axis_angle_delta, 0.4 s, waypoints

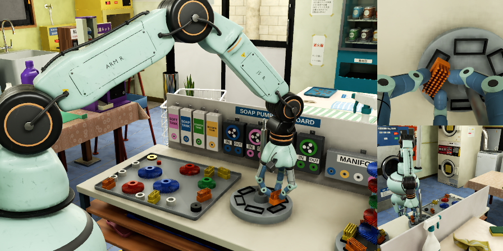R 489 -312 831, 0 3 -100, 38 92 3, 24, tips 0 -22 146, 17 10 145, -16 10 145. Base. Camera -434 -653 1359, 78 53 -33, 56 -83 -2

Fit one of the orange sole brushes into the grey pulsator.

position: -0.1 -0.1 -2.0; rotation: -0.45 0.75 0.49 0.6; gripper: 0.9; thumb: 0.0 0.5 -0.2; index: 0.0 -0.3 -0.1; middle: 0.0 -0.3 -0.1
base: 0.0 0.0 0.0
